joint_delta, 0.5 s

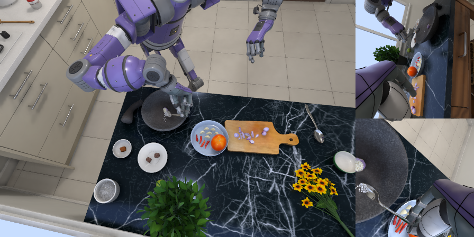R joints 99 75 -55 129 84 -74 -70, 477 -258 138, 66 -28 -69, -16 85 -50, 0, tips 15 39 124, 24 52 126, 6 51 126, -10 43 55. L joints 112 76 -72 134 91 -45 -40, 458 150 160, 55 -6 -83, -4 100 -9, 25, tips 15 -19 125, 15 -74 126, 6 -44 74, -10 -40 66. Torso joints 347. Camera 746 -420 773, -38 19 -91, 58 81 -7

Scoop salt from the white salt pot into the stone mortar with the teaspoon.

R432617517466662697399500t498511496i498495498m500495497r500500500 L500500500500499500500500t500500500i500500500m500500500r500500500
